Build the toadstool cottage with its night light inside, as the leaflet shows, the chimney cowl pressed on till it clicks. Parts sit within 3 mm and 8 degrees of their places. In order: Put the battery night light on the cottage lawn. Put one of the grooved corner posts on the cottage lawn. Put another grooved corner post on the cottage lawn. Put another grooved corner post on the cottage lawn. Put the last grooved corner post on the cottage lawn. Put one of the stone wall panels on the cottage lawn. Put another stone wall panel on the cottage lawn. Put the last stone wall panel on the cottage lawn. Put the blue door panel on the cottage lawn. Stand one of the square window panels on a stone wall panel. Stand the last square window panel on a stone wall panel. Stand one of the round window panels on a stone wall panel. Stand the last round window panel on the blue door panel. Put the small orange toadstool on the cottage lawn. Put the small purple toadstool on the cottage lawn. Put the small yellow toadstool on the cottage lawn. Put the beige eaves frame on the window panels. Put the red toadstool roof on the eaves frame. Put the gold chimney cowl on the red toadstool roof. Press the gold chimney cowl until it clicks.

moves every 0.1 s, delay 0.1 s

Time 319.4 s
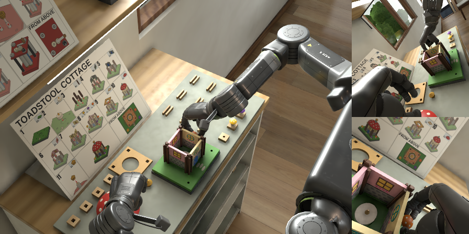C549 R513770466501600493421505561018t515529624i523562625m506563625r490541559l479541554e588718511 L476743393504595531488531406020t515471624i524436625m506435625r490459566l479461560e507710290

hold
R501500500
R502501501500500500500
R502503501
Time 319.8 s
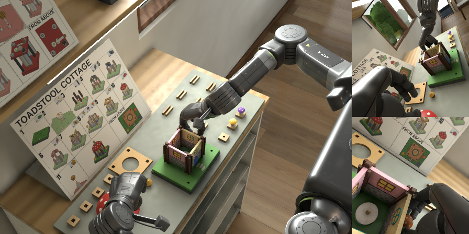C549 R513771466505599492421509561018t515529624i523562625m506563625r490541559l479541554e587718510 L476743393504595531488531406020t515471624i524436625m506435625r490459566l479461560e507710290

R501503501
R501504501
R501504500
R502505500
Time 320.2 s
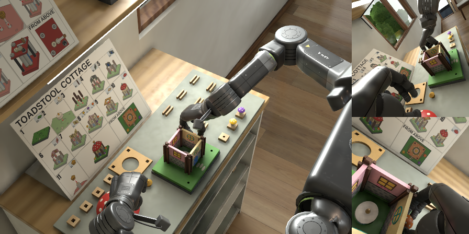C549 R513773466506599492421510561018t515529624i523562625m506563625r490541559l479541554e587719510 L476743393504595531488531406020t515471624i524436625m506435625r490459566l479461560e507710290

R502505500
hold
R501501500
hold
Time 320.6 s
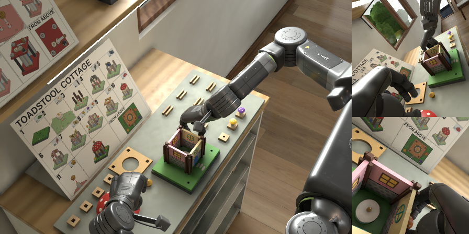C549 R513774466505600492421509561018t514529624i523562625m506563625r490541559l479541554e587720510 L476743394504595531488531406020t515471624i524436625m506435625r490459566l479461560e507710290

hold
Rt501505499i500498500
Rt501502500i500499500m500499500
Rt500499500i500501500m500501500
Rt500499500
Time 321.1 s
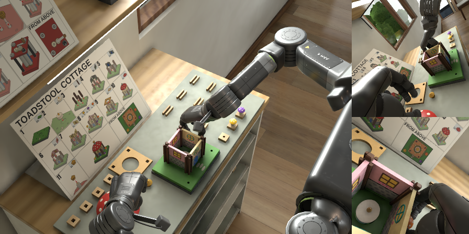C549 R513774466506600492421509561019t515528624i524562626m506563625r490541559l479541554e587720510 L476743393504595531488531406020t515471624i524436625m506435625r490459566l479461560e507710290

Rt500498500i500502500m500502500
Rt500498500i500503500m500503500
R501499501t500496500i500506500m500505500
Ri500506500m500505500r500500502l500499502
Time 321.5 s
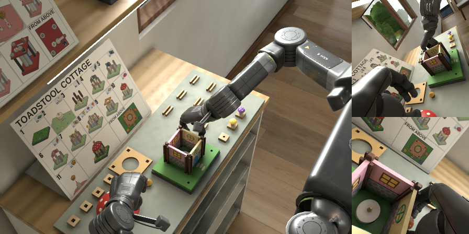C549 R513775465506599492421510561024t514526624i523565625m506566625r490541559l479541554e587720510 L476743393504595531488531406020t515471624i524436625m506435625r490459566l479461560e507710290

Rm500504500r500499505l500500503
Rt501499500l500500503
Rr500499504l500500503
R502490501
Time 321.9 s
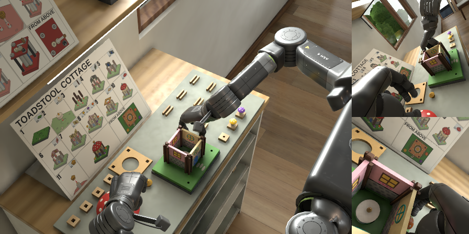C549 R513775466506599492421510561032t515523624i523570625m506570625r491540564l479540557e587720510 L476743393504595531488531406020t515471624i524436625m506435625r490459566l479461560e507710290

R503479501
R511473508501501500500l500499501
R522475516502503501500
R535484525502504501500e535488517
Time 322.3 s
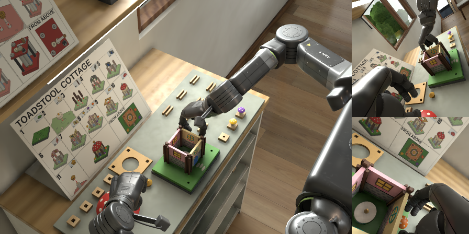C549 R515767468505600493422509562032t515523624i524570625m506571625r491540565l478539559e591716513 L476743393504595531488531406020t515471624i524436625m506435625r490459566l479461560e507710290

R542494531502505501500l501500501e544491518
R546499534502505501500
R546502534502505501500
R546501534503505501500
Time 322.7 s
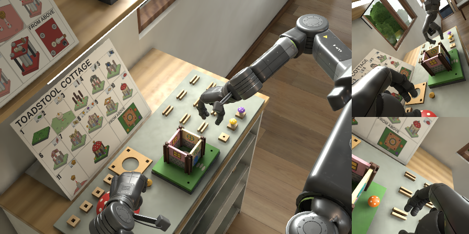C549 R532765480503600495426505567032t515523624i524570625m506570625r491540566l479539560e611714520 L476743394504595531488531406020t515471624i524436625m506435625r490459566l479461560e507710290

R546502533503505501500
R542504530503505501500
R536509526502505501500
R526515519
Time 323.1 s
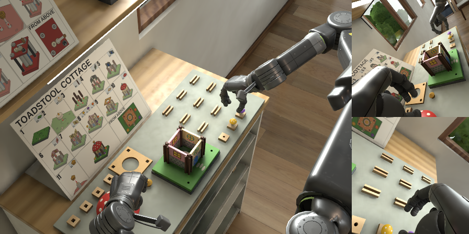C549 R549766494500600499431501572032t515523624i524570625m506570625r491540566l479539560e634713521 L476743394504595531488531406020t515471624i524436625m506435625r490459566l479461560e507710290

R515521511501501500500
R505523505e506504499
R501522502e499503500
R500514500e498503500
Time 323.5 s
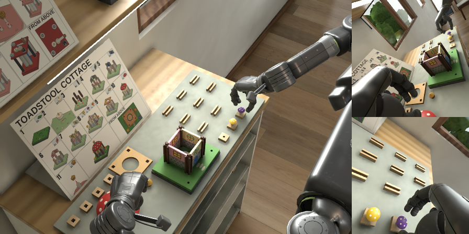C549 R555775498500600500432500574032t515523624i523570625m506570625r491540566l479539560e639715520 L476743394504595531488531406020t515471624i524436625m506435625r490459566l479461560e507709290

R500506499
hold
hold
Rt500502500i500498500m500498500
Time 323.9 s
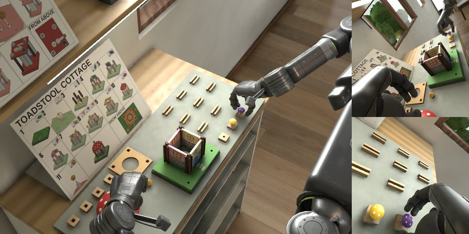C549 R555777498500600500432500574032t515523624i523570625m506570625r491540566l479539560e639716520 L476743394504595531488531406020t515471624i524436625m506435625r490459566l479461560e507709290

Rt500505500i500495500m500495500
Rt500505500i500495500m500495500
Rt500505500i500495500m500495500
Rt500504500i500496500m500495500
Rt500502499i500498499m500499499
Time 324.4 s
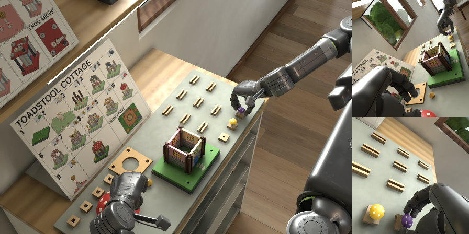C549 R555777498500600500432500574021t515528625i524565626m506565625r491540566l479539560e639716520 L476743394504595531488531406020t515471624i524436625m506435625r490459566l479461560e507709290

Rt500505499i500498499m500498499r499501498l500500498
R501493501t500505498r500500497
R500485500t500506499i500497500m500497500l500500497
R498475496r500500497
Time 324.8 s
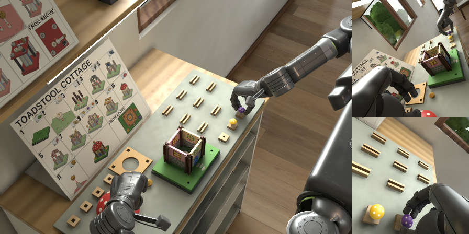C549 R555776498500600500432500574019t515529624i524564625m506564625r490540563l479539558e639715520 L476743394504595531488531406020t515471624i524436625m506435625r490459566l479461560e507709290

R494469490500501500500m500497499l500500498
R485471478500502500500r500501498l500500498
R475479464r500501498l500501498e443498502
R469491455500501499500e430502499
